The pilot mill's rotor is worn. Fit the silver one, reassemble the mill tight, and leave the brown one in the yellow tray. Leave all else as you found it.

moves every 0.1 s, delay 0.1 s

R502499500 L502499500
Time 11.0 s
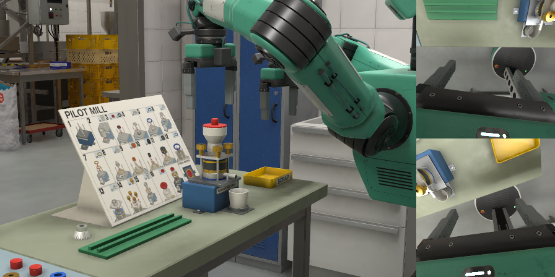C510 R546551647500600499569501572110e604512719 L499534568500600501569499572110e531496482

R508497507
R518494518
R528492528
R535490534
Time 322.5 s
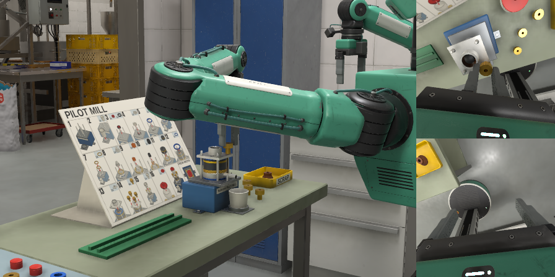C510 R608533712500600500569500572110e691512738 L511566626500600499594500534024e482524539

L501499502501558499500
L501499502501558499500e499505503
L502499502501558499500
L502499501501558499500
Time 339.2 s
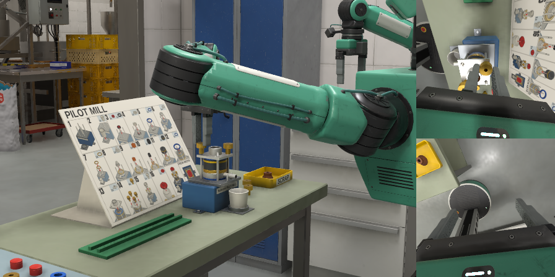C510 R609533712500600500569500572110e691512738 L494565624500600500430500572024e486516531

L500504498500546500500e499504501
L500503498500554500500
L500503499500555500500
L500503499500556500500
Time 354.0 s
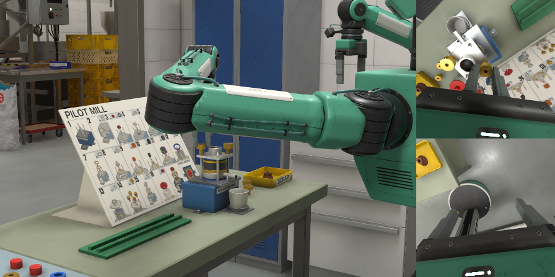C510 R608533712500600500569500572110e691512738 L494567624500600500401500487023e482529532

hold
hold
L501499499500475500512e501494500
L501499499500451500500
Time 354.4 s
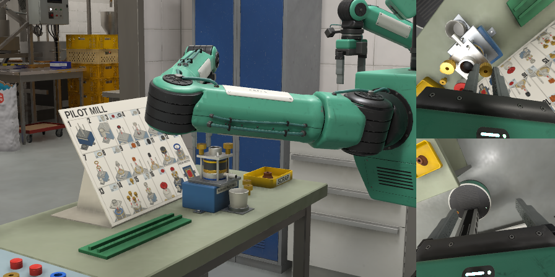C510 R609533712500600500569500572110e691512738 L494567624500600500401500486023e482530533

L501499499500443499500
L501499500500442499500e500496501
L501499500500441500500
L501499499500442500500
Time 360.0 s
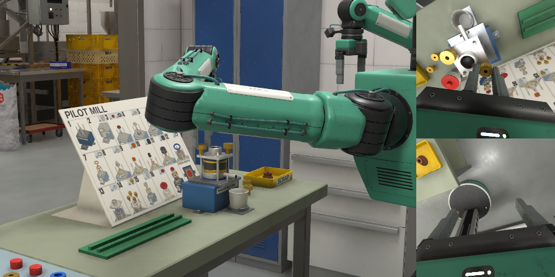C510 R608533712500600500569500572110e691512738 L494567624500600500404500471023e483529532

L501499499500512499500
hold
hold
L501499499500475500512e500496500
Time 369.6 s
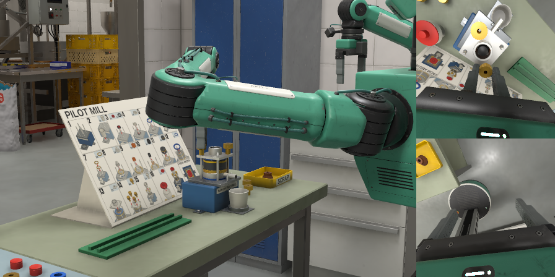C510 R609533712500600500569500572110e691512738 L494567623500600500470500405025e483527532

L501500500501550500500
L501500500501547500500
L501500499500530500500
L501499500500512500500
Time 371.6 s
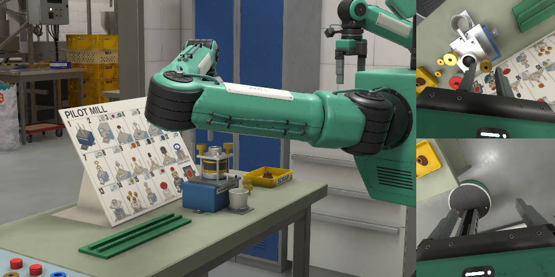C510 R608533712500600500569500572110e691512738 L494561624500600500404500472035e482528533

L525486521499455500500e498482527
L528499524499450500500e498486529
L527507523500449500500e499489527
L526509521500449500500e499492526
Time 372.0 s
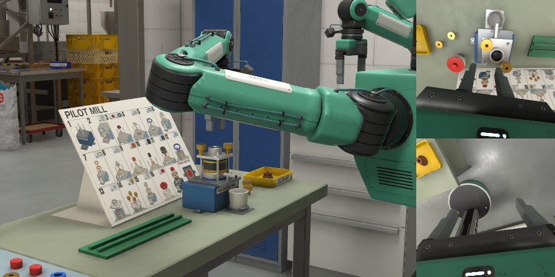C510 R609533713500600500569500572110e691512738 L505558633500600500442500418035e482520543

L525510520500449500500e500491525
L523511519500449500500e501490525
L522513518500448500500e502491524
L521515517500448500500e502493523
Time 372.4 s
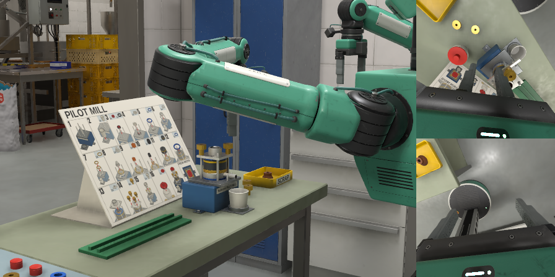C510 R609533712500600500569500572110e691512738 L515563642500600499515500401035e482516554

L519520515500449500500e502496522
L517524514500449500500e502497522
L515529511500449500500e501500519
L512533509501448500500e500505517
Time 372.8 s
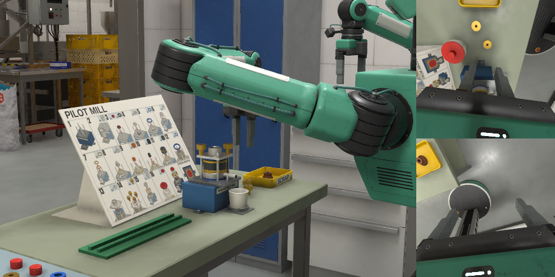C510 R609533712500600500569500572110e691512738 L523572650500600499580500440035e483513564

L508537506501452500500e499510514
L505540503500458499500e498512512
L503536500500470499500
L501528499500486500500
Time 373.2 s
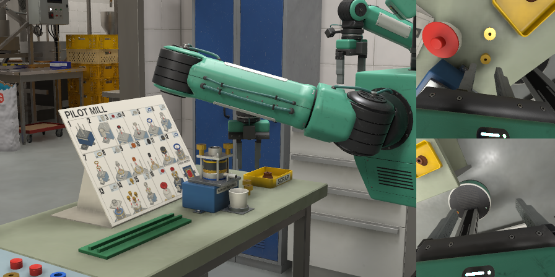C510 R609533713500600500569500572110e691512738 L526589652500600500600500504035e483516571

L501517498
L501506498
hold
L500499499
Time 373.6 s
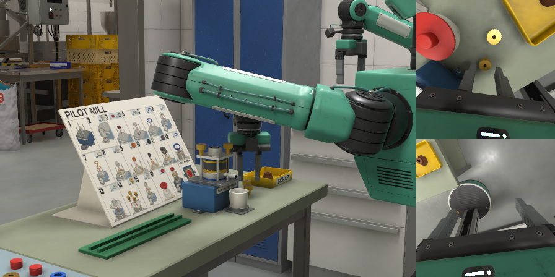C510 R609533712500600500569500572110e691512738 L526596652500600500599500510035e483520572

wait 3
L500500499
hold
hold
L500499499
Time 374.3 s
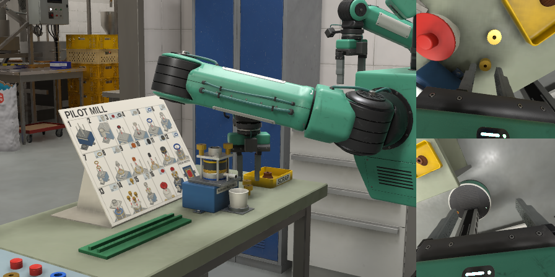C510 R609533712500600500569500572110e691512738 L526596652500600500599500510035e482520572

hold
L500500498
L500509498
L500516499
L501512499
hold
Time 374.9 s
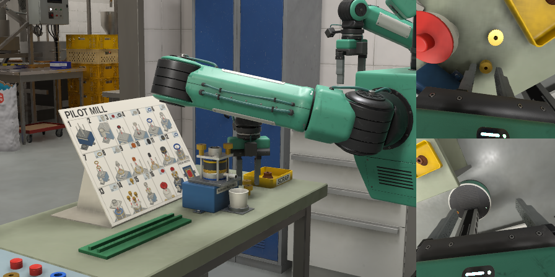C510 R609533712500600500569500572110e691512738 L525600652500600500599500510035e482523573

hold
L500499499
L500499499501500500465
hold
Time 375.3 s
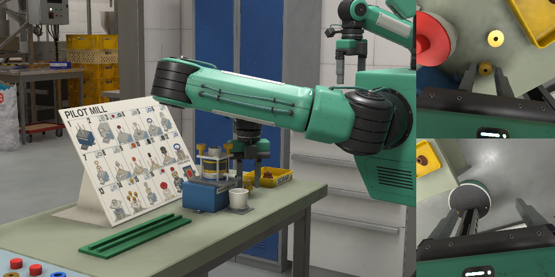C510 R609533712500600500569500572110e691512738 L526601652500600500599500510035e482523573

hold
hold
L500497499
L500485499
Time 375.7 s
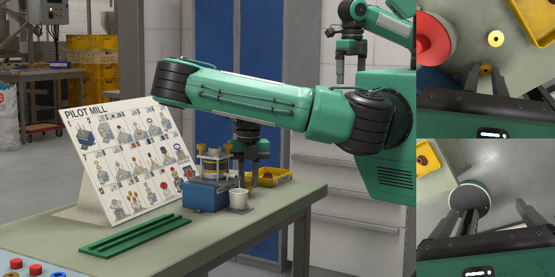C510 R609533712500600500569500572110e691512738 L526601652500600500599500510024e482523573

L500471499500498500500e503484496
L500459499500489500500e505477495
L499452497499477500500e506475492
L496450493499464500500e506474486
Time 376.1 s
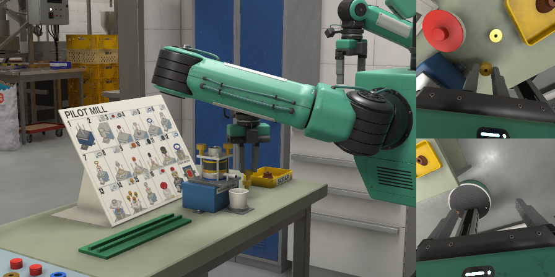C510 R609533712500600500569500572110e691512738 L525587652500600500598500522024e483517571

L493452488500454500500e507474480
L489458482500449500500e507476475
L487464478499448500500e506480471
L485470474499448500500e506484468
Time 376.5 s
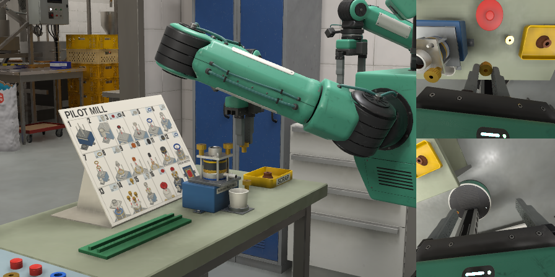C510 R609533712500600500569500572110e691513738 L522568646500600500561500579024e486505562

L484475472500449500500e506488465
L482479470500449500500e506492463
L481481467500448500500e507495462
L479482464499448500500e508498460
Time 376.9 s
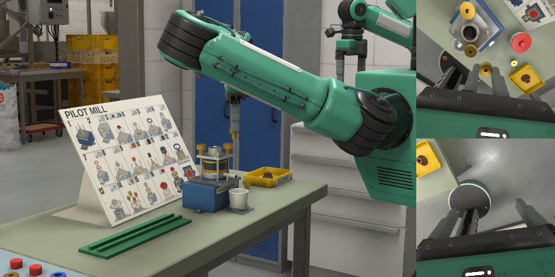C510 R609533712500600500569500572110e691512738 L514557634500600501487499599024e489500546

L479484463499450500500e508502460
L481496467499457500500e506507465
L485510473500466500500e504511473
L491517484500478500500
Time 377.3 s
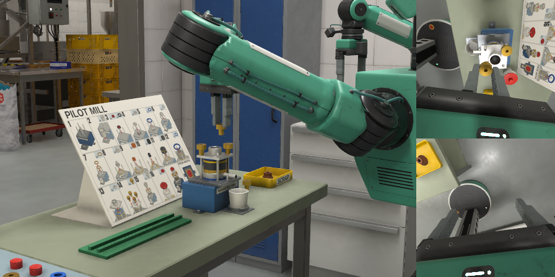C510 R609533712500600500569500572110e691512738 L506554619501600500426500568024e492501528

L497516495500490500500
L501510500499497500500
hold
hold
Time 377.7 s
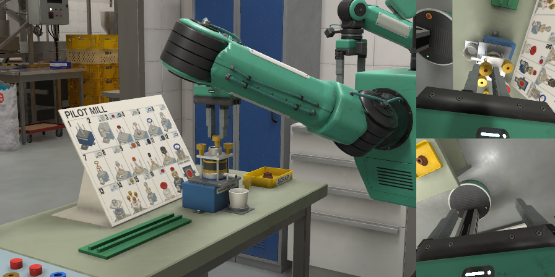C510 R608533712500600500569500572110e691512738 L504560617501600500417501556024e492504524

hold
hold
hold
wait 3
L501504499
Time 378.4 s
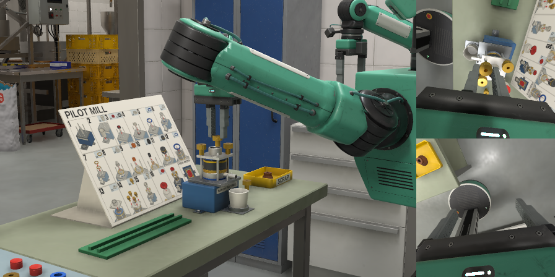C510 R609533712500600500569500572110e691512738 L504560617501600500417501556024e492504524

L501508499
L501510499
L501510499
L501509499
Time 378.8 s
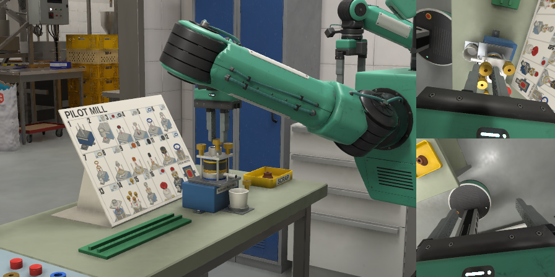C510 R609533712500600500569500572110e691512738 L504563617501600500417501556024e492505524

L501508499
L501505499
L501503498500500500500
hold
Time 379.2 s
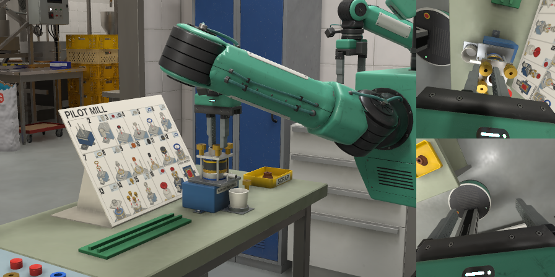C510 R609533712500600500569500572110e691512738 L504565617500600500417500556024e491506524

hold
L500503499500524500500
L500503499500548501500e497505502
L500503499500557501500
L500502499500558500500
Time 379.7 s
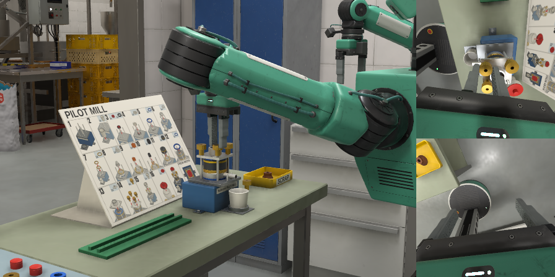C510 R609533712500600500569500572110e691512738 L504566617500600500441500581024e491508524

L500502499501558500500e497508501
L500502499501558500500
L500502499501558500500
L500502500501558500500e497507501
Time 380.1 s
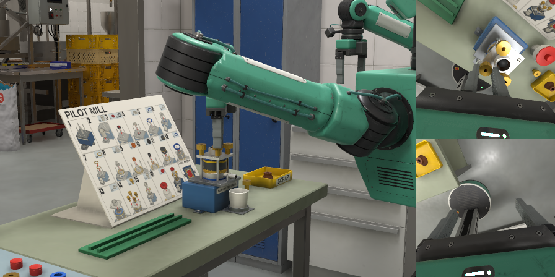C510 R609533712500600500569500572110e691512738 L504566617500600500523500597024e489511524

L500502500501558500500
L500502500501558500500
L500502500501558500500e498506501
L501502501501558500500
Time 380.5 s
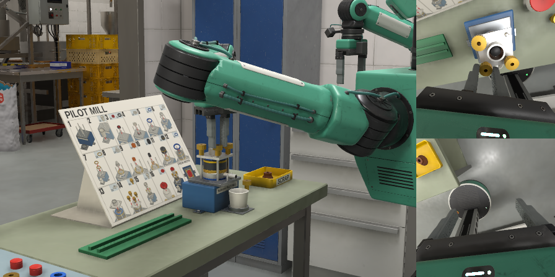C510 R609533712500600500569500572110e691512738 L504566616500600500589500545024e488514525

L501502501501558500500
L501502501501558500500e498506501
L501502501501558500500
L501502501501558500500
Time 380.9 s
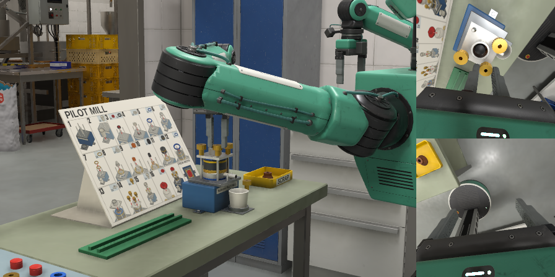C510 R608533712500600500569500572110e691512738 L504566616500600500592500461024e487516525

L502502500501558500500e498506501
L502502500501558500500
L502501500501559500500
L502501500501559500500e498506501
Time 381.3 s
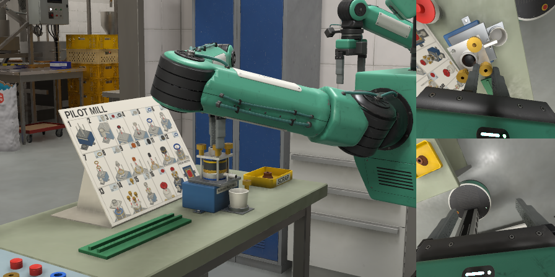C510 R608533712500600500569500572110e691512738 L503566617500600500530500405024e487519525

L502501500501558500500
L502501500501558500500e499503501
L502501499501558500500
L502501499501558500500
